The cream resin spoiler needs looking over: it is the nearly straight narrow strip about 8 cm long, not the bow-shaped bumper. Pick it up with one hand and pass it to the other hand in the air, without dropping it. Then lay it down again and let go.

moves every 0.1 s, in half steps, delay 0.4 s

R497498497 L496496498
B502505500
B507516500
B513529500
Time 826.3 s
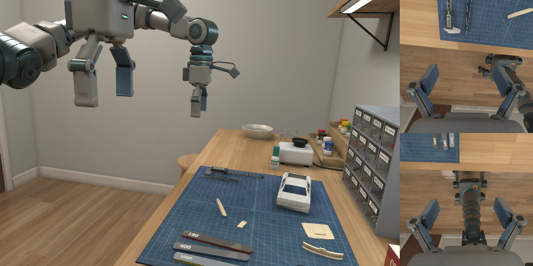C514 R469515348500600501484501401096e450473271 L501537448500600500484500401096e429467480

R504498513 B515534499
L505508517 B513529499
B507515500
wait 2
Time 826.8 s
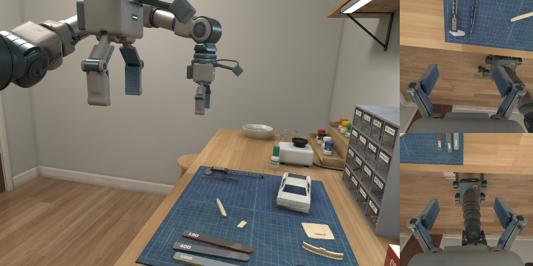C514 R473515353501600502484502401096e454473276 L505536453501600501484501401096e432467486

hold
hold
hold
hold
hold
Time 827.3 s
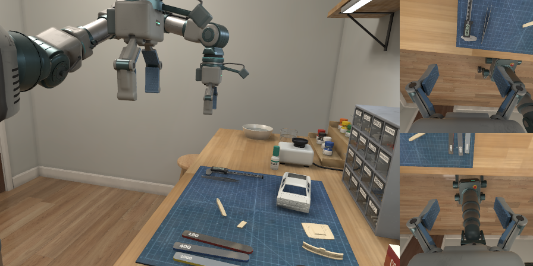C514 R477515361500600500484500401096e458473282 L509537460500600500484500401096e437467493

hold
hold
R510504508500498497493
R523512522500496494500
R540524542499492490500
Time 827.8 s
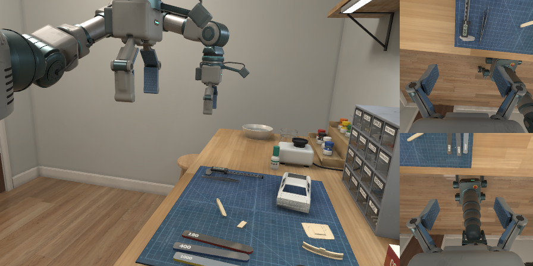C514 R477515361500600500484500401096e458473283 L509537460500600500484500401096e437467493

R554534559499490487500
R559542568498490486500
R559548568499490484500
R558552567501488483500
R556558562501488483500
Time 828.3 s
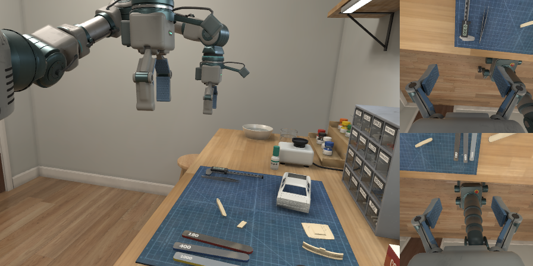C514 R484519368505600500489500401089e460475289 L509537459500600500484500401096e437467493

R555564558501488483500
R551570553501488483500
R546574550502490482500
R542578546502490482500
R538586541502488482500
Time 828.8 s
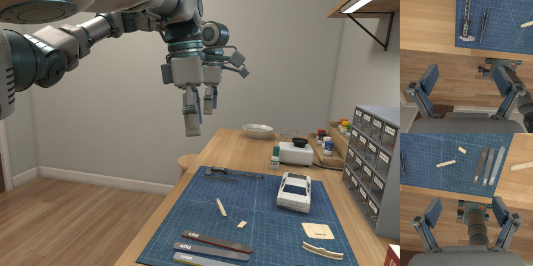C514 R500534386517599500498500400089e465482308 L509537460500600500484500401096e437467493

R532590536502488482500
R526592528502488485500
R520588522504490486500
R511570515502492487500
R504548507502494490500
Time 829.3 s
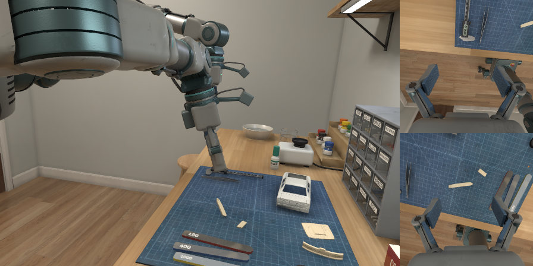C514 R512556399531595502508500400089e467493321 L509537460500600500484500401096e437467493

R501522501503496494500
R499506499
hold
hold
hold
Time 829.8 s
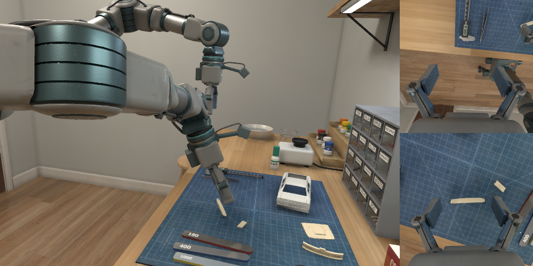C514 R517575404540591506516500401089e467505327 L509537460500600500484500401096e437467493

hold
R496494498
hold
R496494498
hold
R497496497
hold
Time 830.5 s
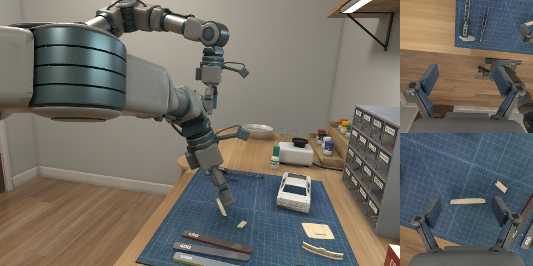C514 R517575404540591507516500401089e467506327 L509537460500600500484500401096e437467493

R497504497
R497518497
R499530496
R500532494499502499500
R499524496499502499484
R496510498
hold
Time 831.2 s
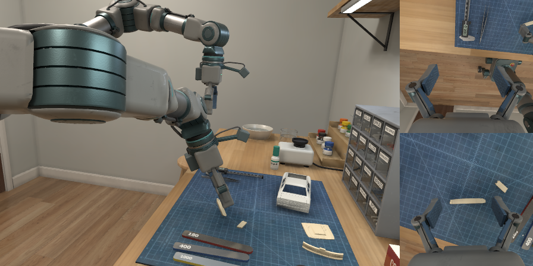C514 R517577404540591507516500401089e467507326 L509537460500600500484500401096e437467493

R497498497
hold
hold
R499500496500500500496
hold
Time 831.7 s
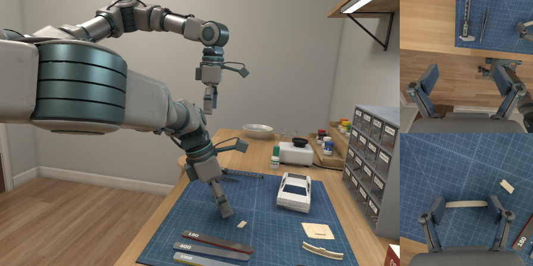C514 R517582403541591506515500401077e467510328 L509537460500600500484500401096e437467493

hold
R499494496 L502498487497506500460
R499488496 L508502474493512501460
R499478499500498500500 L515504454487520504460
R497472500500496500500 L519506440484524503460
R496468498500492500500 L520508433483528505460
R496466498500488500500 L520508433481530506478
R496464498500484500500 L520510430480530508500
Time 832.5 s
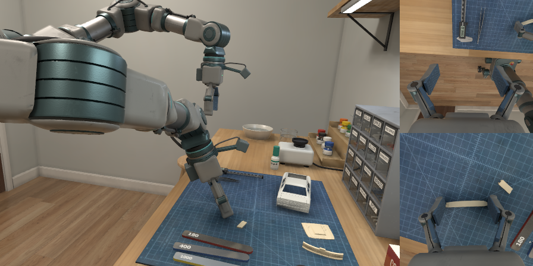C514 R517582403541591506515500401077e467509327 L510538457500600497479497402088e439467492

R494462500500482500500 L519510429481530509500
R494460500500482500500 L515510430481530509500
R494458500500482500500 L513512431481530509500
R492460500500484500500 L510514431482530510500
R489462502500484500500 L508514431484530512500
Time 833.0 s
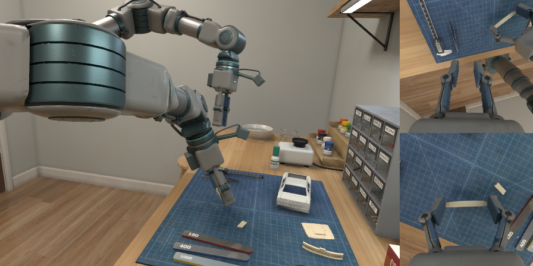C514 R516574403540591510524500403077e467505324 L516541441491598483456481412029e451468484

R489464499500484500500 L502516431485530513500
R486466499500484500500 L498520432487528512500
R486472499501486501500 L488522436488528514500
R487478501500490500500 L480522442488528514500
R490482501500492500500 L477520459491522511500
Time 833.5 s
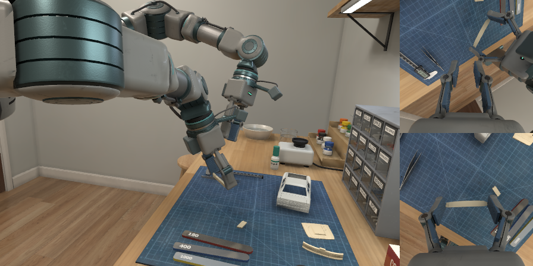C514 R515564404538591516539500408077e468499320 L521545422474593473437462432029e465473472

R490486501500494500500 L479514476494514508500
L485504489
L492498497499502501500
hold
hold
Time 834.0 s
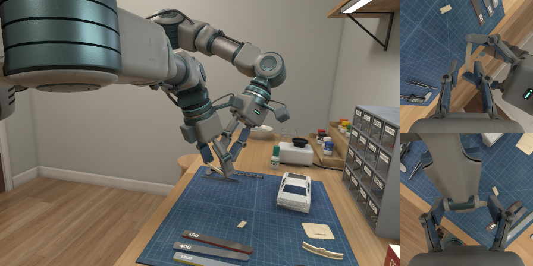C514 R512558404536591520550500413077e468496317 L518552407456585472428448454029e476480460

hold
hold
hold
L496494498
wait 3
L489508497
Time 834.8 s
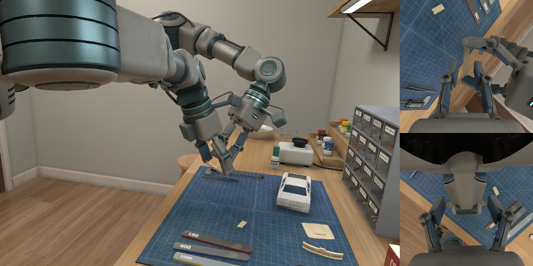C514 R512557404535591521551500414077e468496317 L516553406453584472428446457029e476481460

L483520494
L482524492
L486520494501500499480
L490510495
L494502497
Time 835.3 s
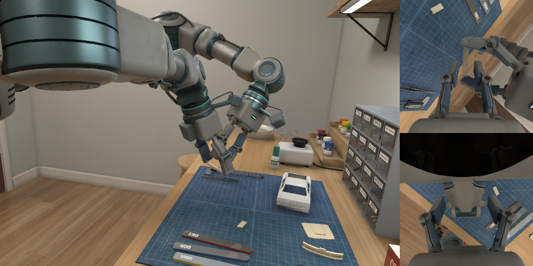C514 R512557404535591521551500414077e468496317 L515554405453584472428446457029e476481460

hold
hold
hold
hold
R499496499500500500519
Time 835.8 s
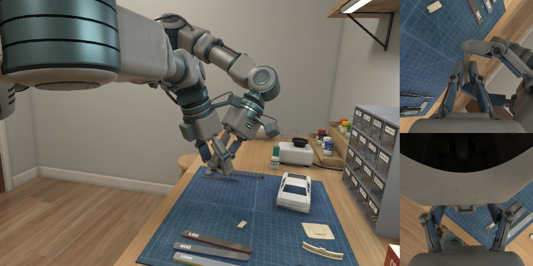C514 R512557404535591521551500414077e468496317 L513558404453584473428446457010e476482461

hold
hold
hold
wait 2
R490492495 L499500499
R482482489 L500506497
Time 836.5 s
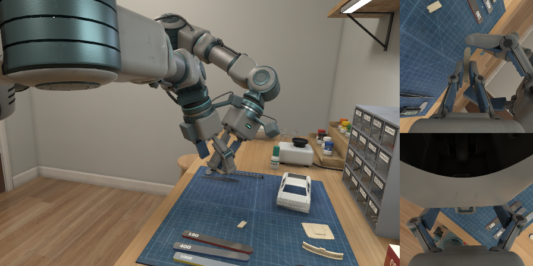C514 R512557404535591521551500414096e468496317 L513558404453584473428446457010e476482461

R470470482 L500514494502504496500
R453458472 L503520494506510486500
R441454465 L503528494511516476500
R435454461 L503532494513520472500
R434460460 L504534496513520469500
R435464461 L506534497513520469500
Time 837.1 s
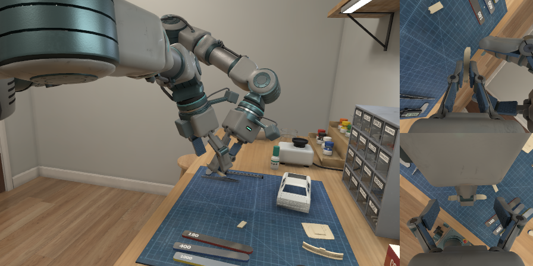C514 R509554402535591521551500414096e468493314 L513560404454585474426447458010e477483460

R442472466 L504534499511522468500
R455480474 L503534497509522468500
R471486483 L503532497509520468500
L503530500507518469500e503502494
L501528499504514478500e504514502
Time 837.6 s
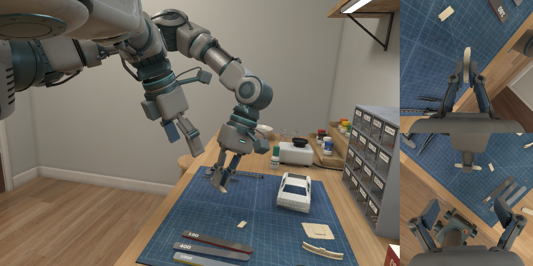C514 R492544393536591521551500414096e466484302 L515570403473596490410471467010e477480457

R497498500 L499528499501508489500e507522502
L497520500e507520499
L497506500
L499498499501500499500
hold
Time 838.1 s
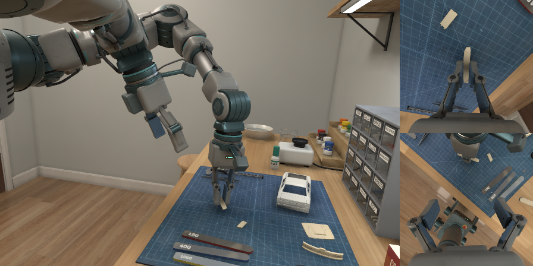C514 R486541389535591521551500414096e465482298 L517579403498600499401498483010e477478455

hold
L499498499500500500518
hold
hold
hold
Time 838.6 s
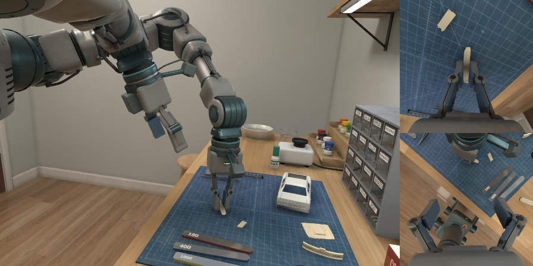C514 R486541389535591520551500414096e465482298 L517582403500600500401500485010e478480455

L500488500
L500470500
L504442502500500500540
L511416506500500500540
L523404514500500500540
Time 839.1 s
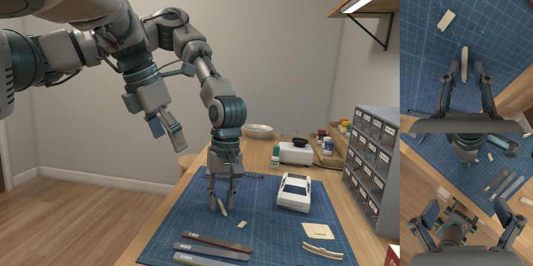C514 R486541389535591520551500414096e465482298 L517582403500600500401500485028e478480455

L536406522500500500540
L537422523500500500540
L533444519500500500522
L522466512
hold
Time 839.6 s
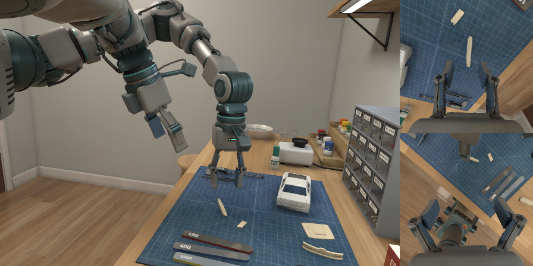C514 R486541389535591520551500414096e465482298 L520566405501600500401501485055e474473459

L500494500
hold
hold
hold
hold
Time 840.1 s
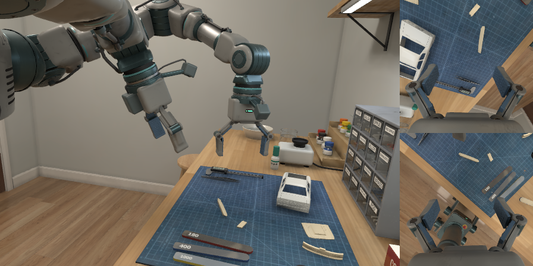C514 R486541389535591520551500414096e465482298 L527553409500600499401500485096e472470461

hold
hold
hold
hold
hold
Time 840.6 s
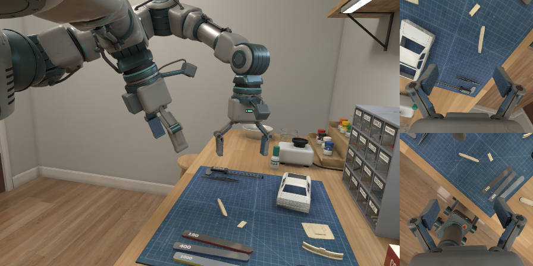C514 R486541389535591520551500414096e465482298 L527553409500600500401500485096e472470460

hold
hold
